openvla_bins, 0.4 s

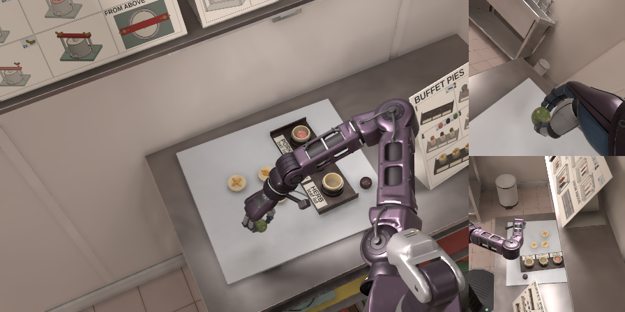R 69 177 1409, 8 55 83, -89 41 -18, 26, tips 13 19 105, 20 58 105, 5 59 105, -8 34 52, -18 34 47. Base. Camera 1374, -9 -56 -83

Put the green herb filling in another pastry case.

191 85 149 133 161 177 38 128 128 128 128 128 128 128 128 128 128 128 128 128 128 128 128 128 128
